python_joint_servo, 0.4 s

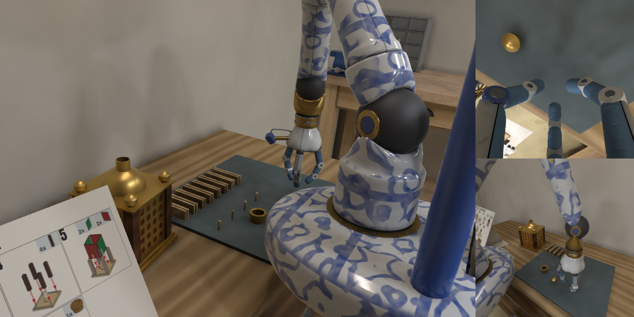R joints 30 35 -20 126 28 24 6, 305 -269 68, -1 0 -100, 20 -98 0, 32, tips 0 -24 146, 21 12 146, -21 12 146. Torso joints 576. Base. Camera -60 695 542, 46 -80 -39, -85 -52 6
arm.servo_j([0.527, 0.611, -0.345, 2.194, 0.487, 0.415, 0.103])
arm.gripper.move(0.032)
arm.move_thumb(0.000, -0.024, 0.146)
arm.move_index(0.021, 0.012, 0.146)
arm.move_middle(-0.021, 0.012, 0.146)
torso.move(0.576)
base.move(0.000, 0.000, 0.000)

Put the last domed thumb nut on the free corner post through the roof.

arm.servo_j([0.530, 0.612, -0.345, 2.192, 0.487, 0.416, 0.102])
base.move(0.001, 0.072, 0.000)
